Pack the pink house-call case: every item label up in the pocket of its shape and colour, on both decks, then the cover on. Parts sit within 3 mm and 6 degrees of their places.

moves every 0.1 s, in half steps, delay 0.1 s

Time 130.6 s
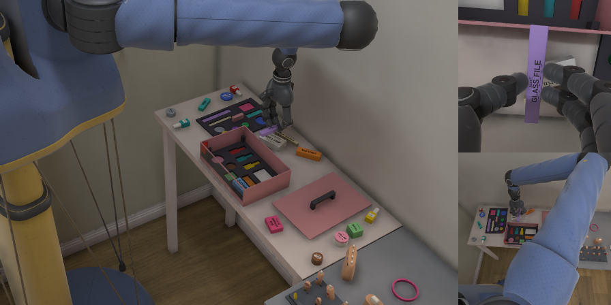C541 R547799641500600500443500582015t500481676i515518678m485518678e574656553

R405498584e476522594
R404496586502498501500e470518600
R406498583500496500500e465518600
R405498584e462520599
R405500584502498501500e459518596
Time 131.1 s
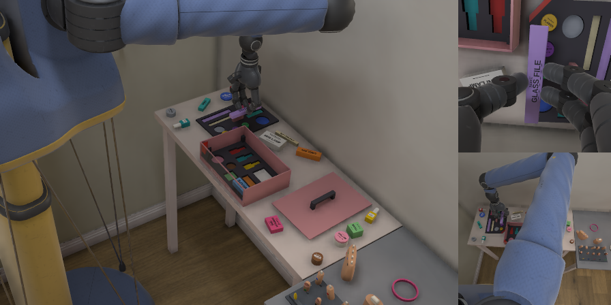C541 R521799665500600499441501581015t500481676i515518678m485518678e565661581

R408504583502498501500
R416526573
R431560560500498500500
R453576540e455560554
R476572519e471548528
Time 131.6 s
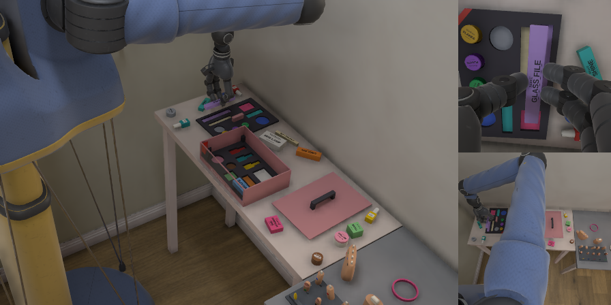C541 R501811683500600499440501580015t500481676i515518678m485518678e552672603

R492554504
R497538497
R501518498
R498508499
hold
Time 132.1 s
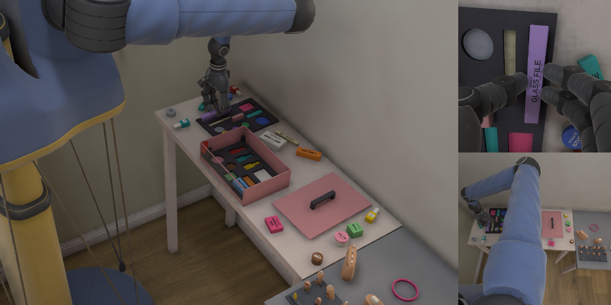C541 R500820684500600500440500580015t500481676i515518678m485518678e549679605

hold
hold
R500500500500498500500
R501502503500496500500
R501504503
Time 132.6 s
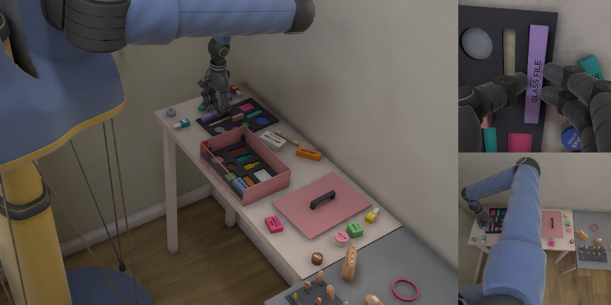C541 R501821684500600500438500579015t500481676i515518678m485518678e549679605

R500504500
R498504499
hold
R498500499
hold
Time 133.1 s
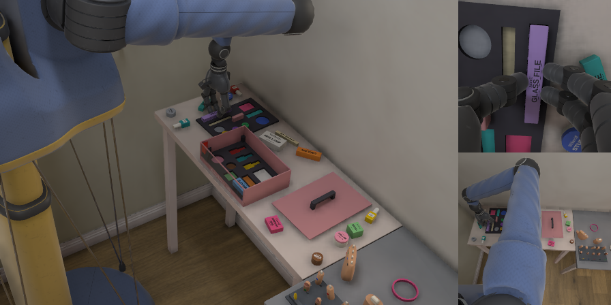C541 R501822684500600500438500579015t500481676i515518678m485518678e549680605

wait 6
R497500501t500505499i500496499m500496499
Rt500501500i500499500m500499500
Rt500498500i500501500m500502500
Rt500497500i500503500m500503500
Rt500496500i500504500m500504500
Rt500497500i500503500
Rt500497500i500503500m500503500
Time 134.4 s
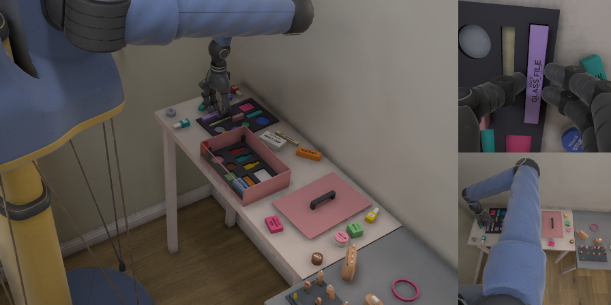C541 R501822684500600500438500579020t500478676i515521678m485521678e549680605

R496500499
R496492499t500498500i500502500m500502500
R496480499m500502500
R497468501i500499500m500501500
R497464501i500499500
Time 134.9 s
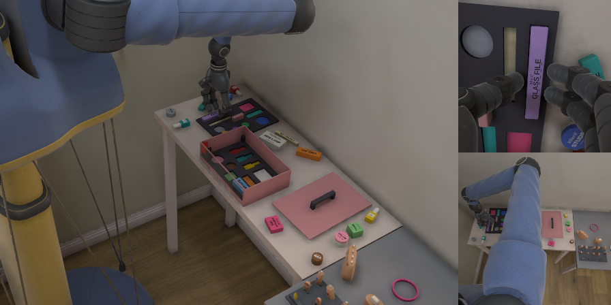C541 R501819684500600500438500579026t500475676i515524678m485523678e550678604

R497472501
hold
hold
hold
R494478500500496500500t500492500i500508500m500508500e500484506
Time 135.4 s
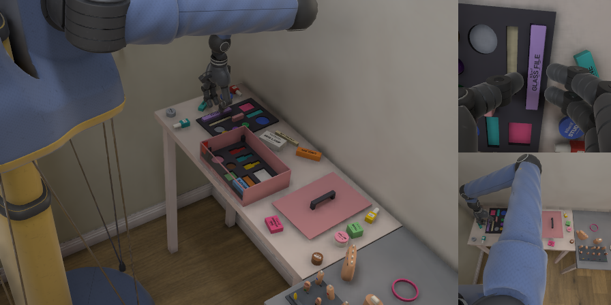C541 R501815684500600500438500579025t500475676i515523678m485523678e550676604

R487458500500490500500e505466504
R461444501500480500500
R432446500500468500500
R405464503500458500500
R389488502498452499500
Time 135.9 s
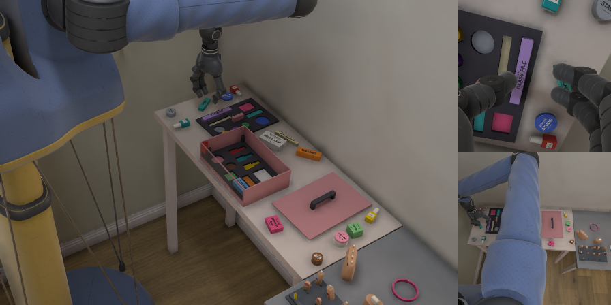C541 R488804684500600501421499562041t500468676i515531678m485531678e548667610

R379498500498448499500e448494566
R385504500500450500500e444498565
R404524501500458500500e449518552
R428544499500468500500e456530539
R458546499500480500500
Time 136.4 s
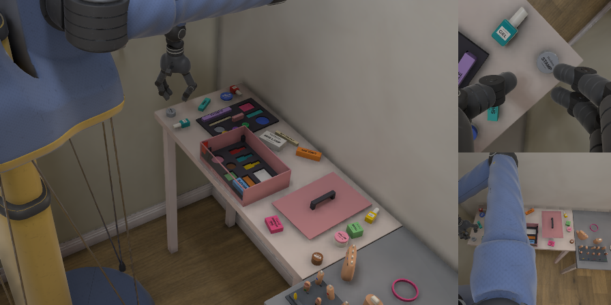C541 R460809684500600500403500523041t500468676i515531678m485531678e533669626

R485538499500490500500
R496520499
hold
hold
R497498501
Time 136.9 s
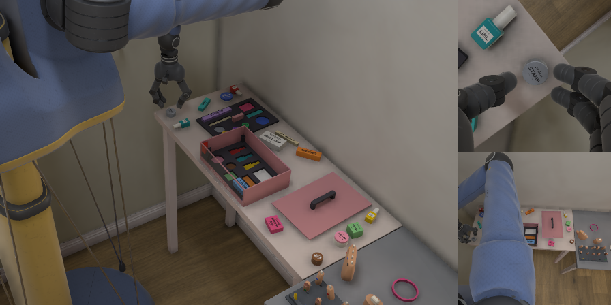C541 R458815684500600500402500519041t500468676i515531678m485531678e531673627

R497500501
R500512500
R502524501
R500530500
R500530500
R498524499
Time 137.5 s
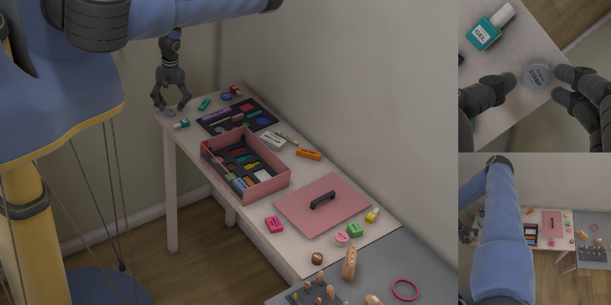C541 R458820684500600500402500519041t500468676i515531678m485531678e530677627

R496516499
hold
R498500499
hold
hold
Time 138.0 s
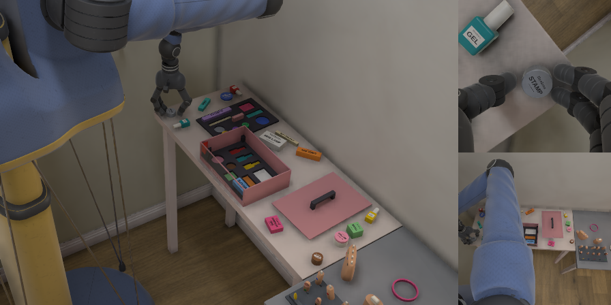C541 R459824684500600500402500519041t500468676i515531678m485531678e530680627

R497498501t500504500i500496500m500496500
Rt500510500i500495500m500490500
Rt500504500
Rt500504500i500495500m500495500
Rt500499500i500495500m500501500
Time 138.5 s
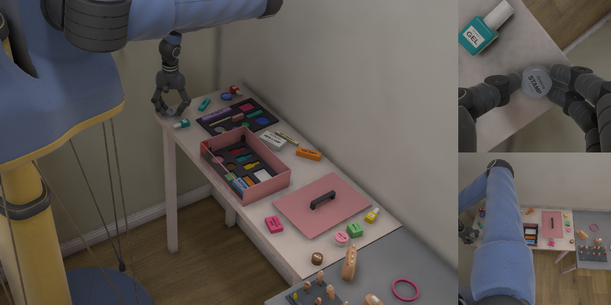C541 R459824684500600500402500519031t500472677i515526678m485525678e530680627

Rt500501500i500499500m500499500
Rt500504499i500499500m500495499
Rt500508498i500497499m500492498
R497494501m500493498
R498476499t500508498i500495498m500493498
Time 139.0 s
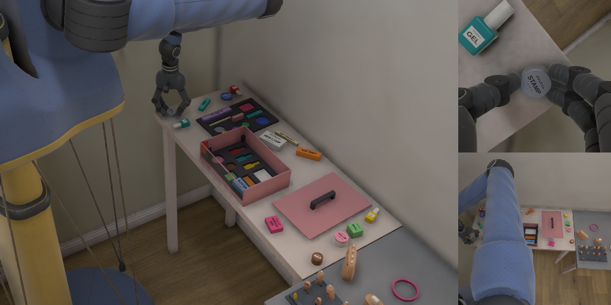C541 R459823684500600500402500519029t500473677i515525678m485525678e530680627

R503452499e513464499
R521428490500504500500e531446486
R544416480500508500500e548440467
R577440464500510500500e564454442
R605470451499512502500t500509497i500495498m500491497e573466422
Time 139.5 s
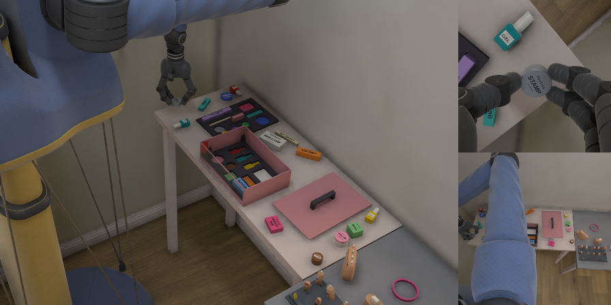C541 R469807680501600501403500524028t500474677i515524678m485525678e541666619

R616492445497514501500t500510497i500494498
R616498447498514499500t500507498i500496499m500493498
R611512447498514499500
R600526454500512500500e549504420
R567544469500508500500
